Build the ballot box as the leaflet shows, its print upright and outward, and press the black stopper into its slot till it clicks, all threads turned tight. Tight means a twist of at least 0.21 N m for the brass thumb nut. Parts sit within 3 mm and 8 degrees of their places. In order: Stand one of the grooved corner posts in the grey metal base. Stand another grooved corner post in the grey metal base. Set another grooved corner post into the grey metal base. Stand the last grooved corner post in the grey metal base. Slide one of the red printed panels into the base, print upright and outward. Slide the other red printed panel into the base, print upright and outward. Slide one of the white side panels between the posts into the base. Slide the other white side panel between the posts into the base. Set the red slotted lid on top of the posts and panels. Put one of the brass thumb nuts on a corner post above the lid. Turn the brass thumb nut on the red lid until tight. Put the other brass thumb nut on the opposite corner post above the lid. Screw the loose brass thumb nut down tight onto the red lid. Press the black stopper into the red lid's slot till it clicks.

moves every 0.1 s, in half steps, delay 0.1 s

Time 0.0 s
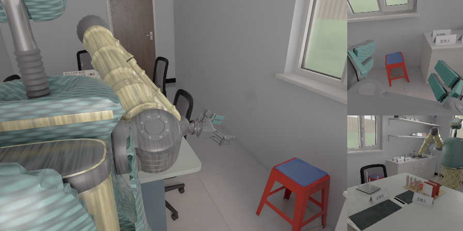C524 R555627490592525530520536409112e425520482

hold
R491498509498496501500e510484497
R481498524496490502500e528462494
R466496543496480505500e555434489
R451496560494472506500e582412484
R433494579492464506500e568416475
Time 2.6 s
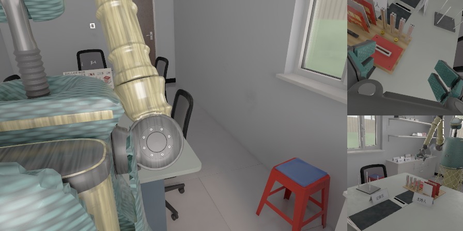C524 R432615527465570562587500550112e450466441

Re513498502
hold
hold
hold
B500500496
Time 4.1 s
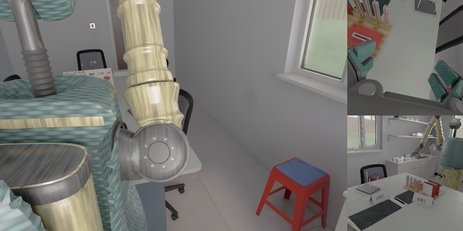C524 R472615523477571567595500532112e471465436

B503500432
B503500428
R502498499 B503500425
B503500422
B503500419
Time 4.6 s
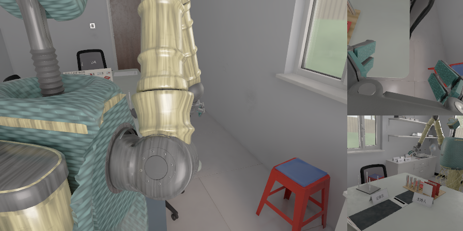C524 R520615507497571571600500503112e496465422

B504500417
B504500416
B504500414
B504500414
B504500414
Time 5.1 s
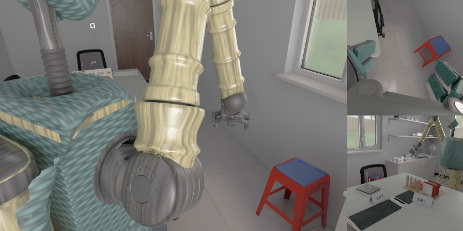C524 R564615474520571568596500472112e515465401

B503500414
B503500415
B504500418
B504500420
B503500422
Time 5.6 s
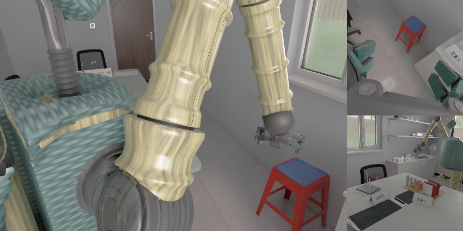C524 R593615434538570560584500446112e525465380

B503500425
B503500429
R498500501 B503500434
B503500438
B503500443
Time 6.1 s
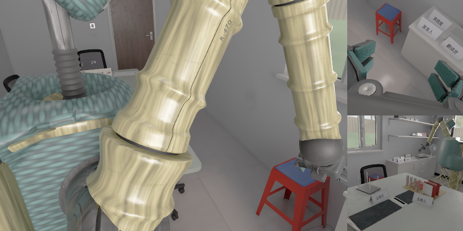C524 R609615390552570548567500426112e529465356

B503500448
B502500454
R499500503 B502500459
B502500465
B501500472
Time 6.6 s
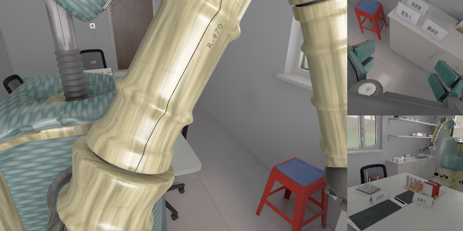C524 R613615360560570538553500415112e528465340

R501500502 B501500478
R499498503 B501500485
R500500504 B500500492
B501500499
B505500504
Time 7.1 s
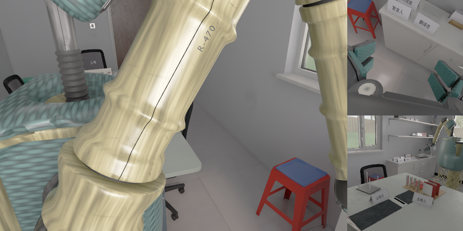C524 R613615350562571534548500412112e526465334

B512500508
B519500512
B525500516
B531500521
R499498503 B537501525
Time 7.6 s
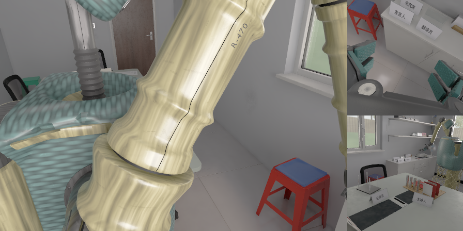C524 R622615359561570536551500414112e535465339

R502500504 B543501529
B549501531
B553502535
B557502539
B561502540
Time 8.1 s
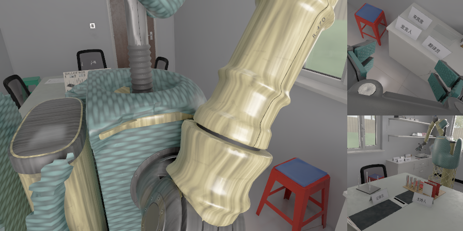C524 R646615386556570544561500421112e560465355

B565502543
B568503546
B570503548
B572503547
B573503548
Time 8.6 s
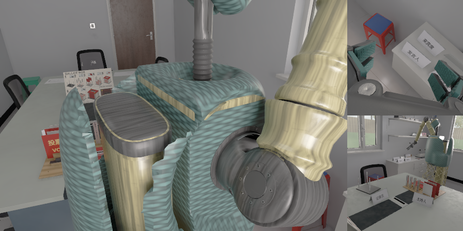C524 R676615434547571553575500434112e600465389

B573503549
R499500503 B572504549
B571503548
B570503545
B568503544
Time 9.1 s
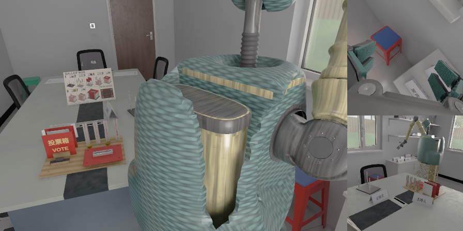C524 R695615480538571560585500447112e624465419

B565503543
B561503540
R497498499 B557503538
B553502534
B548502530
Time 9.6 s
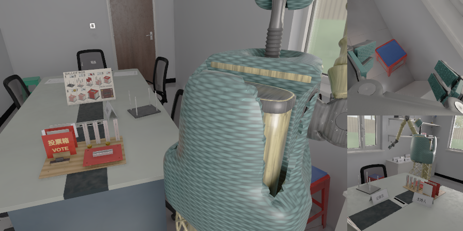C524 R705615526528571565592500461112e645465456

B543502528
B537502524
B531501519
R498498496 B525501515
R502498495 B518501511
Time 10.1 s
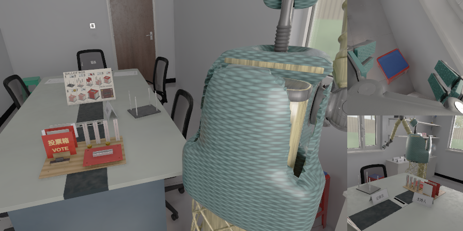C524 R708615555521571567595500470112e655465481

B512501507
R498498496
hold
hold
hold
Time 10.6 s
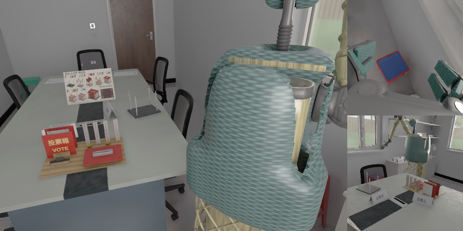C524 R709615559520571568596500471112e658465487

hold
hold
hold
hold
hold
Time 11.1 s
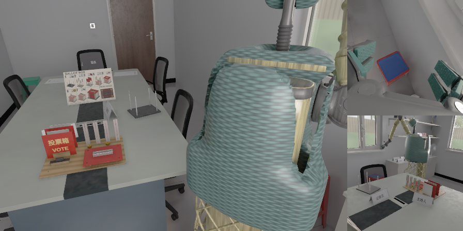C524 R708615559520570568596500471112e658465487

hold
B502500502
B507500510
B516500521
R499502507 B525501531
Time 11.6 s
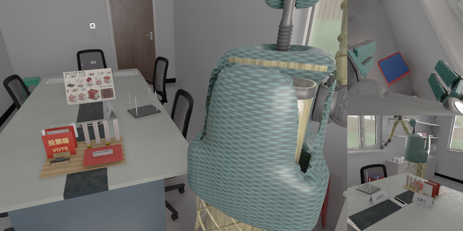C524 R705614567517570569597500476112e658465493

B534501539
B541501548
B547502557
R497502504 B552502566
B555503571
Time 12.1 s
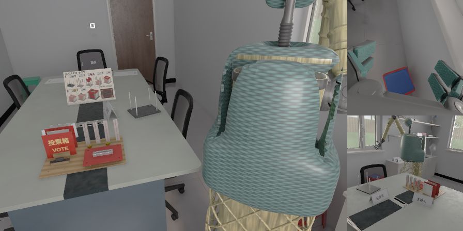C524 R691614605505570571600500493112e658465520

B557503576
B557503576
B556503575
B553503573
B550503567
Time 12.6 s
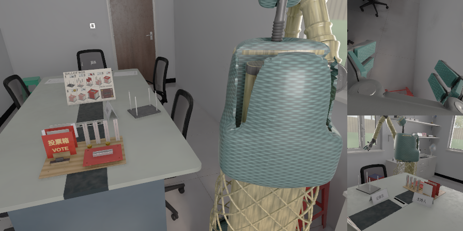C524 R655615657485571569598500521112e648465565

B544502560
B537502550
R502496495 B529501540
B521501528
B512501517
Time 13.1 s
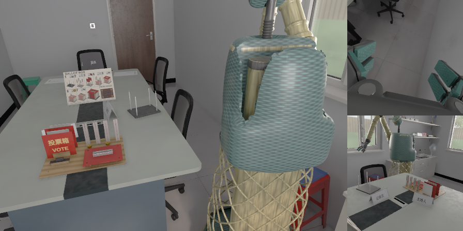C524 R623615686472571565592500539112e632465596

R503498496 B504500509
R504498495 B500500509
B499500517
B499500526
R495502503 B500500534
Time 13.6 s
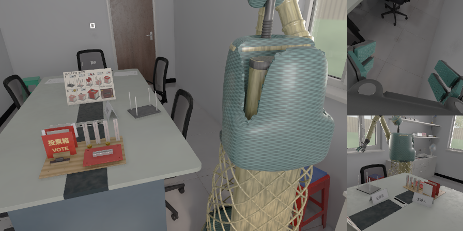C524 R616615688469570564590500544112e628465601

B500500541
R497498499 B499500547
B499500554
B500500561
B500500566
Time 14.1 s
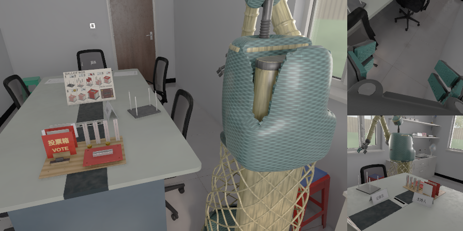C524 R585615688458570557581500558112e614465604

B500500570
R499500498 B500500575
B500500578
R497500499 B500501581
B499501583
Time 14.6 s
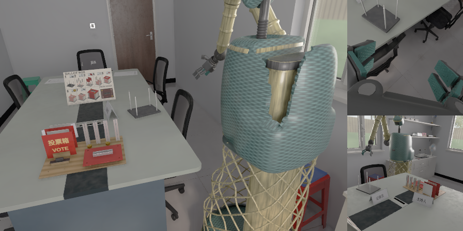C524 R538615678444571544562500578112e589465605

R499498498 B499501584
B500501584
B500501583
B500501581
B499501578
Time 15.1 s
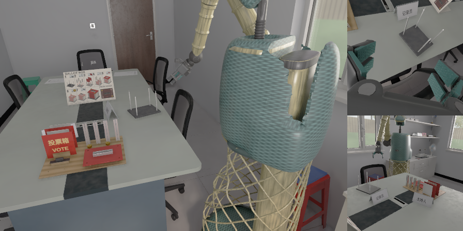C524 R486615648433571523532500595112e557465595

B499501575
B500501571
B500501566
B499501560
R503500501 B499501554
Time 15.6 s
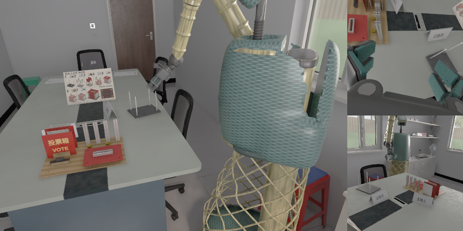C524 R457615618430571506509500600112e540465584

B499501547
B500501540
R501500502 B500501532
B499501523
B499501515
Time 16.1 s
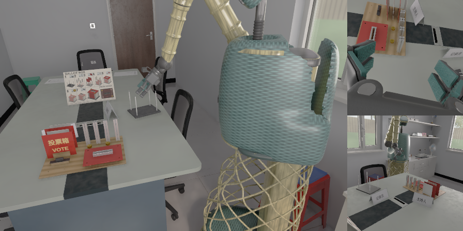C524 R443615595429571496494500600112e529465573

R504498503 B500501508
hold
hold
hold
hold
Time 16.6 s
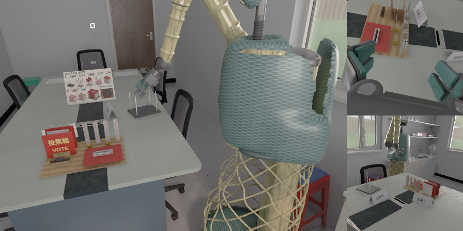C524 R442615592429571494492500600112e528465571

hold
hold
R490512498500498500493 B500500500
R478526498500496500479
R463544499500494500500
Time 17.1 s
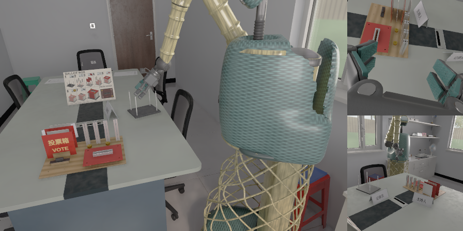C524 R441616592429571493491500600099e527466572

R453556500499490503480
R444570498499488503500e422562528
R436578498499488503473e417572531
R433584497499488503500e416578529
R435582496501488502484e424580527
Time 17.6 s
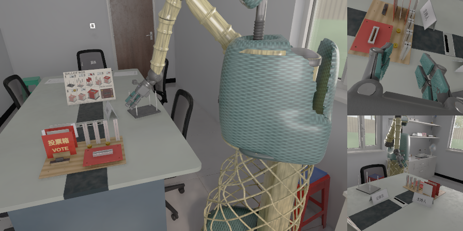C524 R425636592429569485480500598053e504485579

R443574494501490502500e436574520
R452564494499492503500e448566512
R465550494e460552505
R477536494501498502500
R488518495
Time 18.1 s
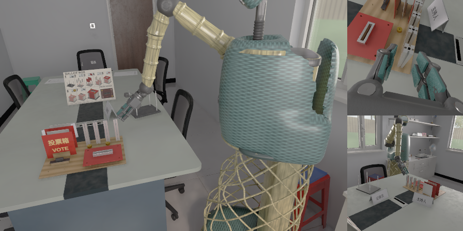C524 R413652591430569481474500597043e491500583

R496504497500500500497
hold
hold
hold
hold
R487510500
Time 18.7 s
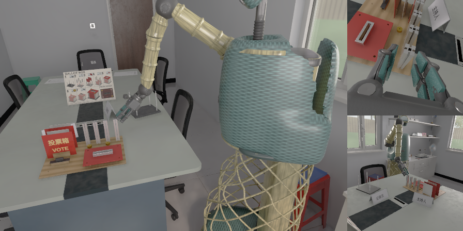C524 R412653591430569481474500597040e491501583

R472520499499502503500
R464528496
R465528494499502503500
R474524494e483528502
R481518494
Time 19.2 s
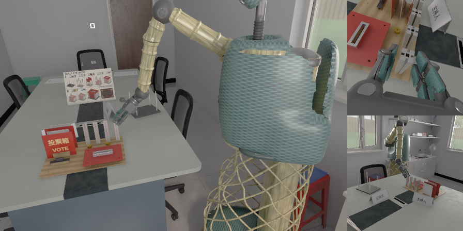C524 R405658590429567481475500597040e486508582

R490510498
R497502499
hold
R502498499500500500460
hold
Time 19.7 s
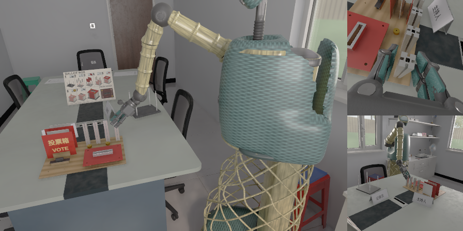C524 R403661590428567481475500597040e485510582

hold
hold
hold
hold
R500482500
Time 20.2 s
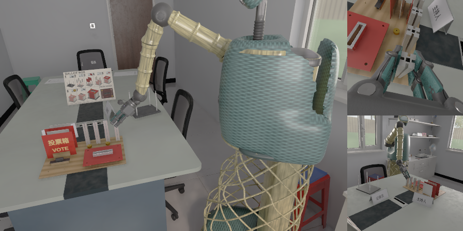C524 R403661590428567481475500597024e485510582

R500460500
R500436500
R502420499
R501404502e548430484
R503394505500502500500
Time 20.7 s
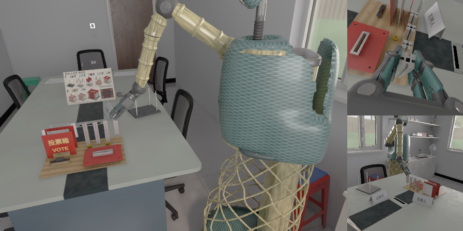C524 R403646590428567481475500597024e491501582

R508388514500504500500
R514390526500508500500
R523400547500514500500e575428521
R529410564500520500500e570438517
R538430580500528500500e559450505
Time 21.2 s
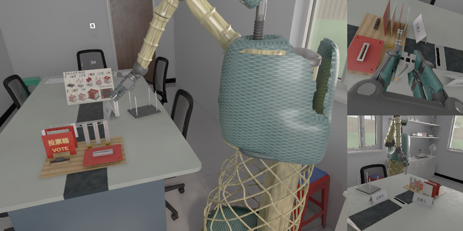C524 R408616600427567489486501599024e512477583

R544450595500532500500e545464492
R548472603500536500500e526478481
R551488609502538499500e512490476
R552496611502538499500
R555500611500538500500
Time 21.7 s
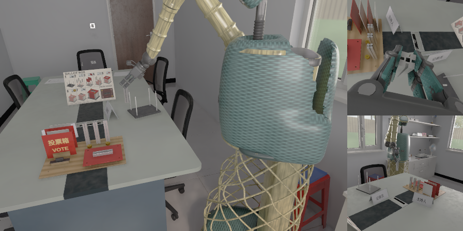C524 R420609624427568510514501599024e520471582

R553500612501538502500e489508479
R553502612502538499500e484510483
R555502611502540499500e483512489
R555500611502540499500
R555500611502538499500
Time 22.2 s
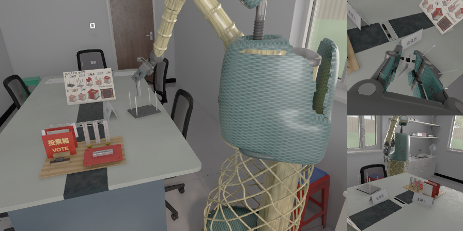C524 R435609654435568534547501588024e518472579

R555500611502538499500
R555500611501540502500e474522507
R554500610501540502500e475522513
R554500610502538499500
R552500606502536499500
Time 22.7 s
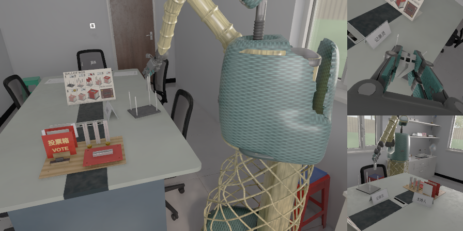C524 R450609683450568554574502567024e513476583

R543506590502532499500
R533514571502526499500
R519522540502514499500
R507524512
R500516500
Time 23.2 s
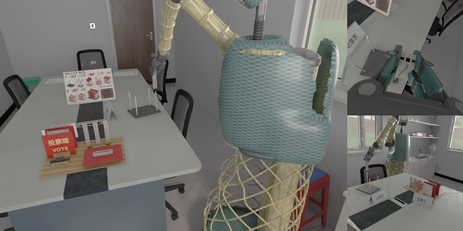C524 R459613701463568563587501550024e506483588

R499504498
hold
hold
R504508498500502500500
R504514498
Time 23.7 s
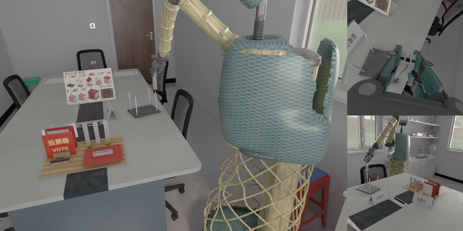C524 R459614701463568564587501550024e504486588

R502514499
R502512499e494508506
R502510499e496506505
R501508497e495506503
R499508498
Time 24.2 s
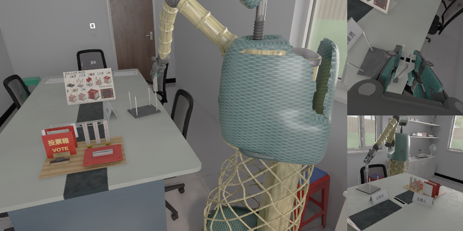C524 R460618701463568564587501549024e502488588

R499508498
hold
hold
R502498499
hold
R500502500
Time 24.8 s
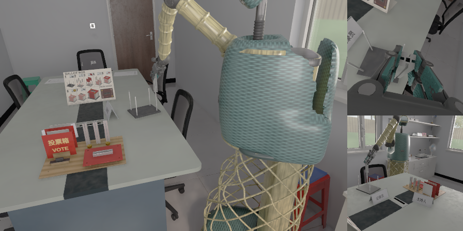C524 R460620701463568564587501549024e500490588

R500516500
R499534498
R501550497
R499560498
R502562499e463552511
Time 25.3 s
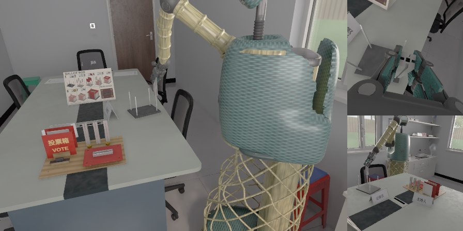C524 R459628701463568564587501549024e496495589

R502562499e465552512
R501564497e466554509
R501566497e465558507
R499564498e467556506
R499562498e471556509
